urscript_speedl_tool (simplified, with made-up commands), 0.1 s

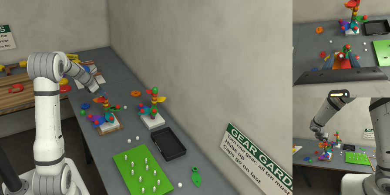R -207 785 1009, 52 81 28, 47 0 -88, 46. Base. Camera 1037, 3 62 78, 100 -4 0

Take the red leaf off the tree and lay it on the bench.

speedl(in_tool([-0.005, -0.001, 0.015, 0.00, 0.00, 0.00]), a=5)
rq_move(149)
set_base([0.000, 0.000, 0.00])
